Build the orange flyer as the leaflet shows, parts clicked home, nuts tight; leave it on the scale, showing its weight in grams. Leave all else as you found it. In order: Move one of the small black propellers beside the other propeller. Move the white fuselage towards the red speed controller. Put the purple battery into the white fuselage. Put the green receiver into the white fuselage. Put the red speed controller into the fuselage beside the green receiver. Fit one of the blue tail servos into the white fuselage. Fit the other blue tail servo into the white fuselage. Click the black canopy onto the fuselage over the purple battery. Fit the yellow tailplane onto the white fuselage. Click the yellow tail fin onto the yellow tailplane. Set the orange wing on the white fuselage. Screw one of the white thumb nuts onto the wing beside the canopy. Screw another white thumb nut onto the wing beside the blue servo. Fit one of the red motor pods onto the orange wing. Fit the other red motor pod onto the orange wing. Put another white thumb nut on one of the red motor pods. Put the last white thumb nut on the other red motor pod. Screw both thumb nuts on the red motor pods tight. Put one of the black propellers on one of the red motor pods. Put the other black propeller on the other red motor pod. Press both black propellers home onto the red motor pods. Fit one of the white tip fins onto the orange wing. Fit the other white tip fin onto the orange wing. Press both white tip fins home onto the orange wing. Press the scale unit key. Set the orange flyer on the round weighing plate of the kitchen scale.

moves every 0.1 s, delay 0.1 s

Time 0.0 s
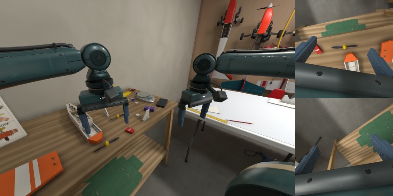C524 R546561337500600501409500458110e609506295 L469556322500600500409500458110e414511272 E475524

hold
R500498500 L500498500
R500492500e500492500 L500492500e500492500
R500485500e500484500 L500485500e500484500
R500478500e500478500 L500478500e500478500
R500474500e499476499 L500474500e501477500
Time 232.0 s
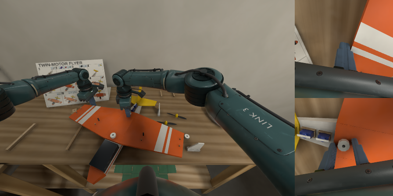C537 R475604352500600502520502402034e539535312 L417609372500600500485500401000e400541301 E500538

R500500500499438499500
R500501500499437499500e500503500
R500500500499437499500
R500499500499437499500
R500500499499438499500e499501500
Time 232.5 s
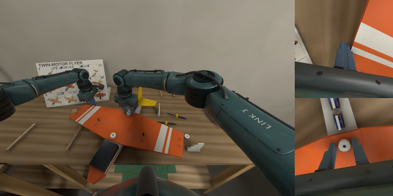C537 R476604352499600501597501475034e539537313 L417609372500600500485500401000e400541301 E500538

R500500500499438500500
R500500500499446500485
R500500500500487500500
R500500500500532500500e498498500
R500500500501557500500
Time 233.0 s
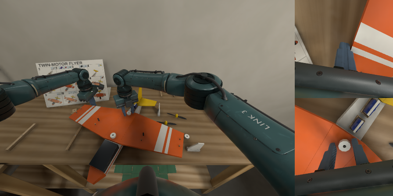C537 R475604352499600500592501540034e539538313 L417609372500600500485500401000e400541301 E500538

R500500500501562501500
R500500500501562501500e501496500
R500500501501562501500
R500501501501563500500e496494499
R500501501501563500493
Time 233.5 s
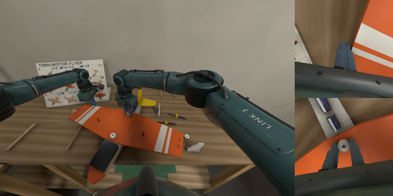C537 R476604352499600501577501436024e539537313 L417609372500600500485500401000e400541301 E500538

R500500500502562500504
R501500500502562501500
R501501500502563501500e499495500
R500501501501563501500
R500501501501562500500
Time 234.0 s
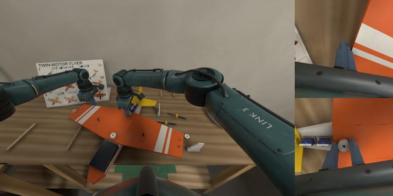C537 R476604352500600501476501403024e539535313 L417609372500600500485500401000e400541301 E500538

R500501500502562500500e497497499
R500500500502562500500
R501500500502558500500e498495499
R500500500501538500500
hold
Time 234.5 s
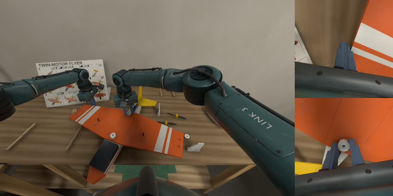C537 R476604352501600500404501474024e537533312 L417609372500600500485500401000e400541301 E500538

R500500500
hold
R500500500500500500490
hold
R500500500500504500500
R500500500501522500500
R500500500501541500500e496496499
